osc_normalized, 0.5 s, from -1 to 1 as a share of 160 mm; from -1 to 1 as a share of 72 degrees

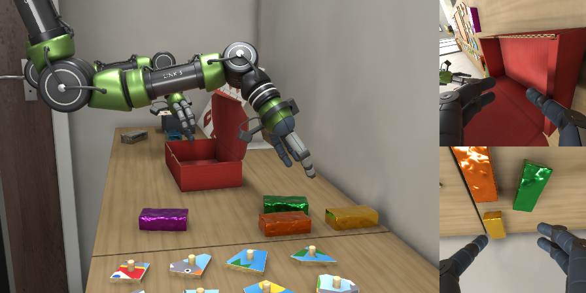R 646 -339 122, 49 4 -87, -7 100 1, 69, tips 0 -44 145, 12 42 147, -12 42 147. L 470 79 101, 22 -80 -55, 17 59 -79, 42, tips 0 28 145, 12 -32 146, -12 -32 146. Base. Camera 319 -1171 394, 18 95 -26, 98 -19 0

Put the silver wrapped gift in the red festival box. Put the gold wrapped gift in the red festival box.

[0.437, -0.189, -0.139, 0.000, 0.000, 0.000, -0.10, 0.000, 0.000, 0.000, 0.000, 0.000, 0.000, 0.000, 0.000, 0.000, -0.259, 0.561, 0.385, 0.246, 0.069, -0.163, -0.81, 0.000, 0.177, -0.007, 0.000, -0.211, -0.003, 0.000, -0.204, 0.003, 0.000, 0.000, 0.000]
